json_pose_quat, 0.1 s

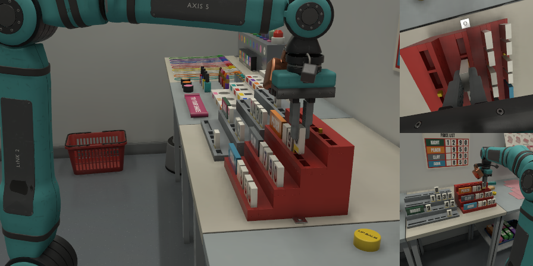R 646 40 155, 0 0 -100, -95 -30 0, 11. Camera 624 -823 432, -19 93 -31, 98 20 -1
{"arm": {"position": [0.646, 0.040, 0.155], "rotation": [0.002, 0.807, -0.590, 0.001], "gripper": 0.011}}

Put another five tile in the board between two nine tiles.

{"arm": {"position": [0.646, 0.040, 0.149], "gripper": 0.000}}
